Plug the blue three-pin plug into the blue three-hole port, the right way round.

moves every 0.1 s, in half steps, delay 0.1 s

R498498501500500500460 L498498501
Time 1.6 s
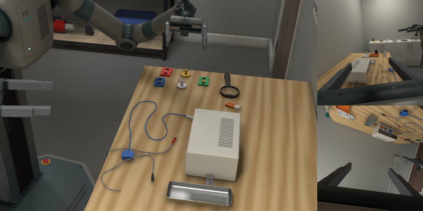C534 R430662496598511516483508598128e343734502 L527685621497513401400492502128e465723718

R502502506498498501460
R509508512497496503460
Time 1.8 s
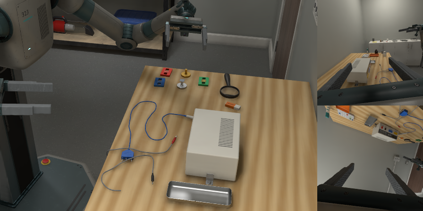C534 R430662496598511516483508598095e343734502 L527685621497513401400492502128e465723718

R522520524493492509474
R536532538489486515500
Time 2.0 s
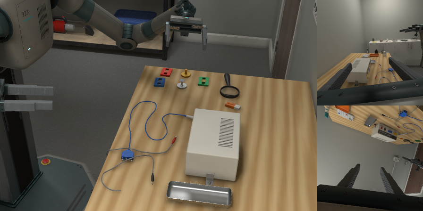C534 R431663496598512517482508598062e343734502 L527685621497513401400492502128e465723718

R550544554482480522500
R559554565478474527500
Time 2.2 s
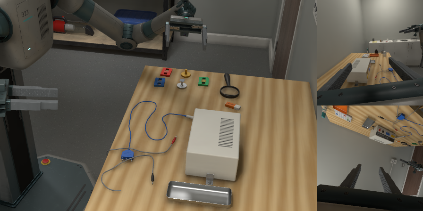C534 R435665499596517521477511597062e343733501 L527685621497513401400492502128e465723718

R562562573475472531500
R563564577473472531500
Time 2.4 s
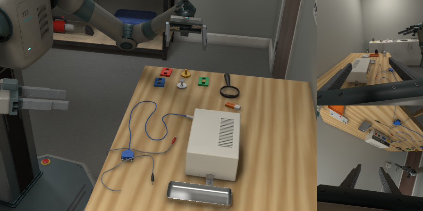C534 R440670505593525526470514594062e344731498 L527685621497513401400492502128e465723718

R559564578471472532500
R555562578471472532500
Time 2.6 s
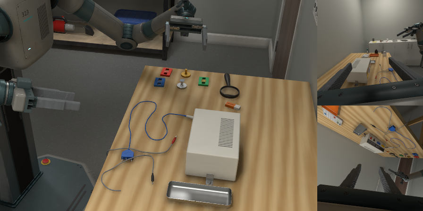C534 R445675511588535531461518590062e345727493 L527685621497513401400492502128e465723718

R550562577471472530500e555436437
R545562575471472530500e568436442
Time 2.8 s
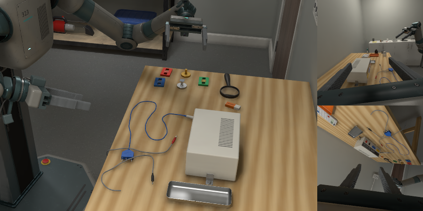C534 R450680517582546535452521585062e348722488 L527685621497513401400492502128e465723718

R543562574469474531500e581438448
R538560571468474529500e593438457
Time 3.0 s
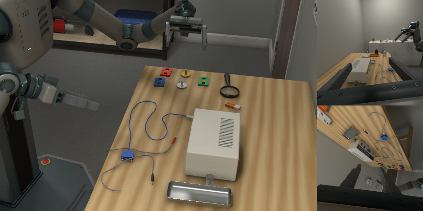C534 R454685523575555537444524579062e353717483 L527685621497513401400492502128e465723718

R534560568466476530500e608446468
R531560565466476530500
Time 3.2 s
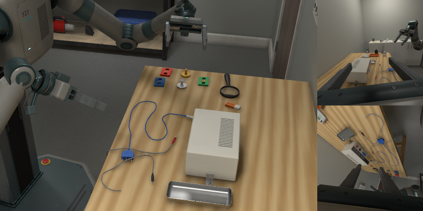C534 R457690529568564536437526573062e360712479 L527685621497513401400492502128e465723718

R528560562466476528500e619452487
R524558559466476528500e613442487
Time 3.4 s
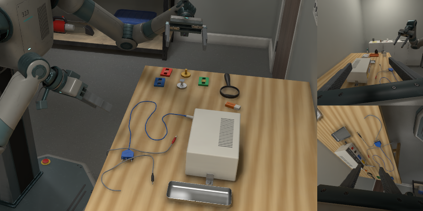C534 R460696534560573534430527566062e369708478 L527685621497513401400492502128e465723718

R521560556464478529500e608434487
R519558551464478529500e608428491
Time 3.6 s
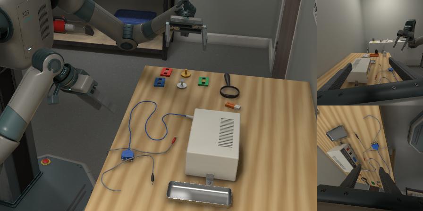C534 R462701539551580530424527559062e378704477 L527685621497513401400492502128e465723718

R519560544463478527500e607430500
R517560539463480527500e605434507
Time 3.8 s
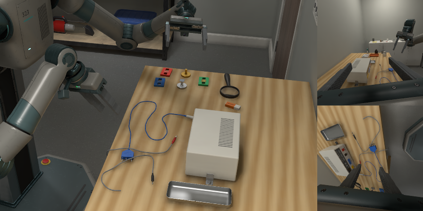C534 R464706543543587524418526551062e387699476 L527685621497513401400492502128e465723718

R515560535463480527500e604436516
R514558531462480525500e603436523
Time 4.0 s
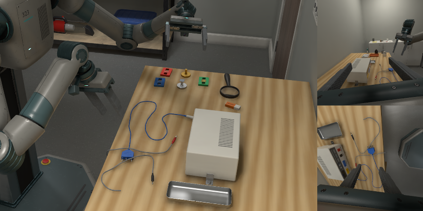C534 R465711546535592517414525544062e395693476 L527685621497513401400492502128e465723718

R514558525460480526500e602434528
R514556520460482526500e603430534
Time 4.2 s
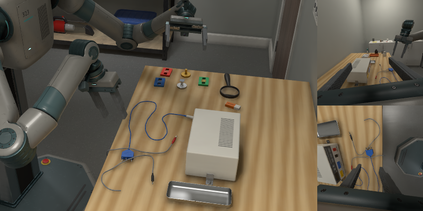C534 R467716548528596509410523536062e404688478 L527685621497513401400492502128e465723718

R514556514460482526500e598432538
R514552510460484524500e596430545
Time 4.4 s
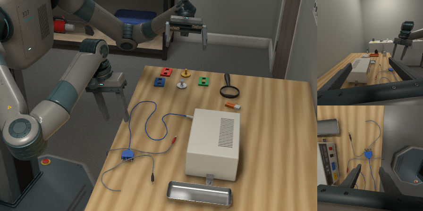C534 R468720550520598499406520529062e412683480 L527685621497513401400492502128e465723718

R514552503459484522500e594428552
R515548499457484523500e595426558
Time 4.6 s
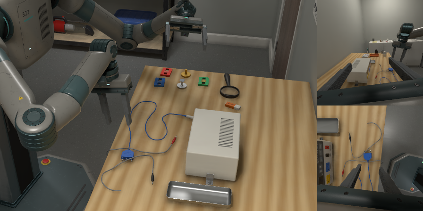C534 R469725551514598489404516523062e420677483 L527685621497513401400492502128e465723718

R517544494457484523500e590428562
R517540489457486523500e589426571
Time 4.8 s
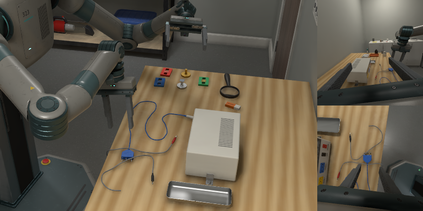C534 R471729551509597478402512516062e427671488 L527685621497513401400492502128e465723718

R518536487461486521500e581430574
R516532485464488518500e570442572
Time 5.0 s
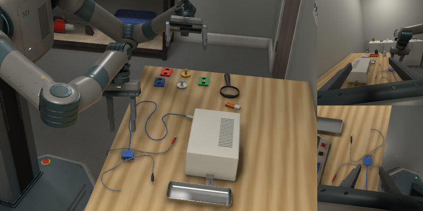C534 R472733550504594467401508511062e435666493 L527685621497513401400492502128e465723718

R514522486469490514500e555454561
R508516488478494510500e539464547
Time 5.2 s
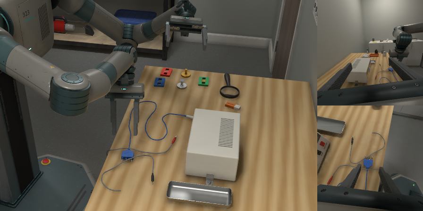C534 R474735549500590457400503507062e441660499 L527685621497513401400492502128e465723718

R504510492486496508500e528476534
R500504496
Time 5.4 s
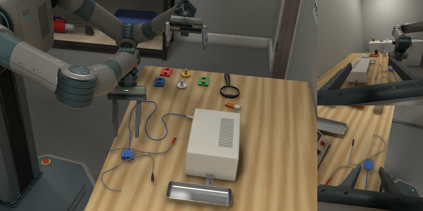C534 R475737548498587451400501505062e445657504 L527685621497513401400492502128e464723718

hold
hold
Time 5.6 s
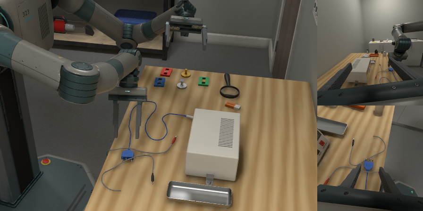C534 R475737548497586450400500505062e446656506 L527685621497513401400492502128e465723718

hold
hold
hold
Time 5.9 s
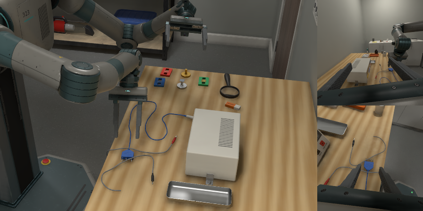C534 R475737548497586450400500505062e446655506 L527685621497513401400492502128e465723718

hold
R495498498
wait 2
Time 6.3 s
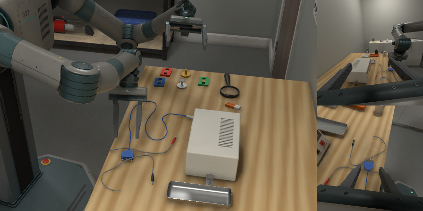C534 R475737548497586450400500505062e446655506 L527685621497513401400492502128e465723718

hold
R497500499
R500510496e503490503
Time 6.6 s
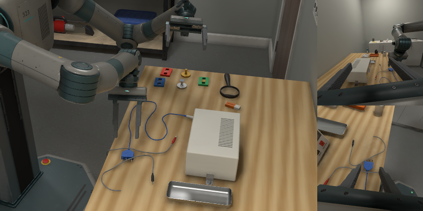C534 R475737548497586450400500505062e446655506 L527685621497513401400492502128e465723718

R501526491e503488503
R504544483501500497500e500498500
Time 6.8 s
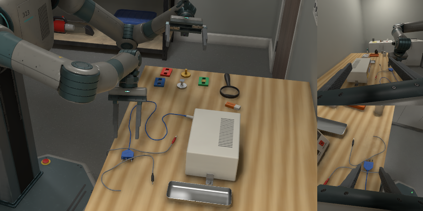C534 R475739547497586450400500505062e446654506 L527685621497513401400492502128e465724718

R505556479
R503558475
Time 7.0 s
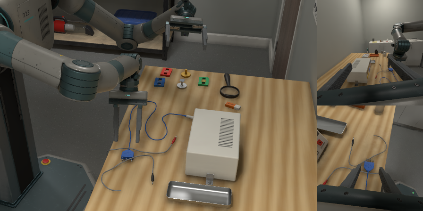C534 R475741546498587450400500505062e447654506 L527685621497513401400492502128e465723718

R502552476
R499540479
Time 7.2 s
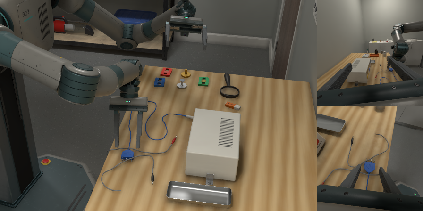C534 R476747544498587450400500505062e446656506 L527685621497513401400492502128e465723718

R498528484500498500500
hold
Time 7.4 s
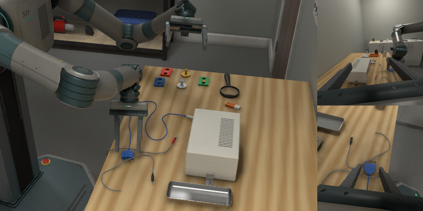C534 R476750543498587450400500505062e445658505 L527685621497513401400492502128e465723718

R498506494
hold
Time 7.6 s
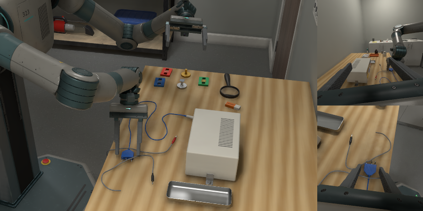C534 R476751542498587450400500504062e445659504 L527685621497513401400492502128e465723718

R497500499500500500460
R497498499500500500460
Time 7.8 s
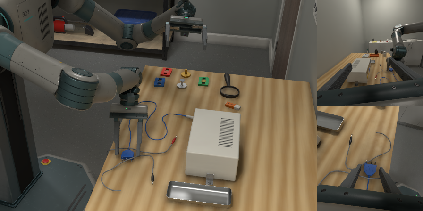C534 R476751542498587450400500504062e445659504 L527685621497513401400492502128e465723718

R498498501500500500460
R498498501500500500490
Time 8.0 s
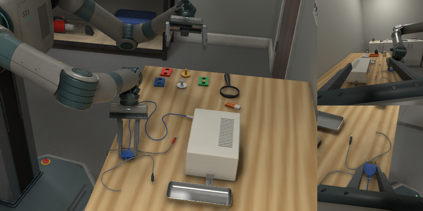C534 R476751542498587450400500504041e445659504 L527685621497513401400492502128e465723718

R498498501500500500490
R497498499499500498490
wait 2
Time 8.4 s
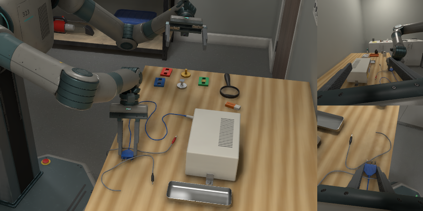C534 R476751542498587450400500504041e445659504 L527685621497513401400492502128e465723718

hold
hold
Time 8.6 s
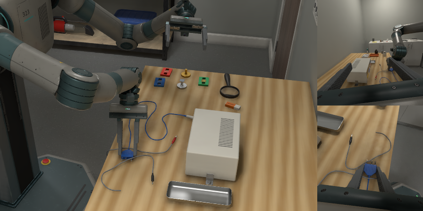C534 R476751542499586450400501504041e445659504 L527685621497513401400492502128e465723718

hold
hold
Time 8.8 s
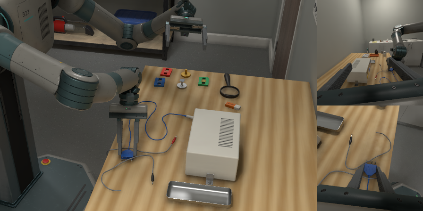C534 R476751542499586450400501504041e445659504 L527685621497513401400492502128e465723718

hold
R498498507
R499496515
R499490526498498501500
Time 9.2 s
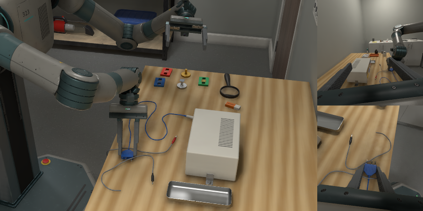C534 R476751542499586450400501504041e445659504 L527685621497513401400492502128e465723718

R499484532492496501500
R498474529481492501500e544474565
